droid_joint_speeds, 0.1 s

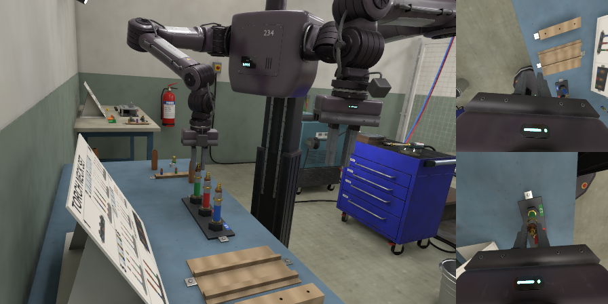R joints 89 23 -116 116 -66 -12 127, 335 -62 134, 0 0 -100, -80 60 0, 19. L joints 120 70 -123 101 -84 9 -23, 449 400 286, 0 0 -100, 63 -78 0, 20. Torso joints 828. Base. Camera 1042 561 434, -79 -57 -25, -60 80 8

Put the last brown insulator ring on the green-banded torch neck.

[0.00, 0.00, 0.00, 0.00, 0.00, 0.00, 0.00, 1.00, 0.00, 0.00, 0.00, 0.00, 0.00, 0.00, 0.00, 0.82, 0.000, 0.000, 0.000, 0.00]
